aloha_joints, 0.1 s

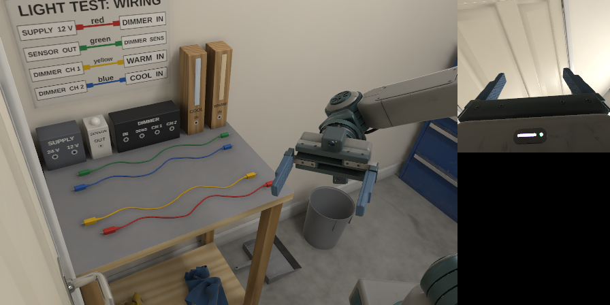R joints -14 -8 -57 132 69 100 61, 353 -19 1252, 37 93 -7, -91 38 18, 110. Torso joints 522. Base. Camera 486 363 1616, 0 -78 -62, -100 -6 8
[-0.250, -0.131, -0.999, 2.307, 1.203, 1.745, 1.068, 1.00, 0.522, 0.000, 0.000, 0.000]

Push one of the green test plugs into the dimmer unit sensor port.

[-0.250, -0.127, -0.999, 2.305, 1.205, 1.748, 1.067, 1.00, 0.522, 0.032, 0.000, -0.015]
